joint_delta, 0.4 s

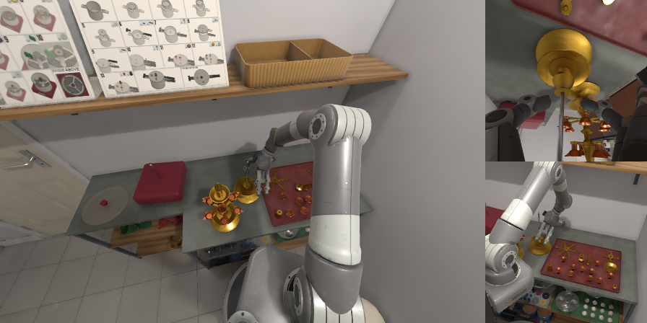R joints -10 47 13 95 4 65 122, 510 294 152, -37 36 -86, -71 -71 1, 50, tips 0 -38 160, 30 123 158, 0 36 162, -30 123 158. Torso joints 844. Base. Head 18 50. Camera 13 180 908, 61 19 -77, 30 -95 0

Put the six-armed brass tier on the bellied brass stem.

R462524506384180648205501t500500499i500501499m500500500r500501498 B500500500
